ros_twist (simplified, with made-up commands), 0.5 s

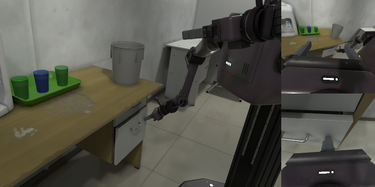R 237 -589 504, 63 -43 -65, -56 -83 0, 0. L 345 104 1173, 25 -94 -25, -95 -28 13, 110. Camera 651 603 1231, -27 -88 -40, -96 25 8

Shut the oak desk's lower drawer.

right_twist: {linear: {x: 0.016, y: -0.015, z: 0.000}, angular: {x: 0.00, y: 0.00, z: 0.00}}
right_gripper: {position: 0.000}
left_twist: {linear: {x: 0.000, y: 0.000, z: 0.000}, angular: {x: 0.00, y: 0.00, z: 0.00}}
left_gripper: {position: 0.110}
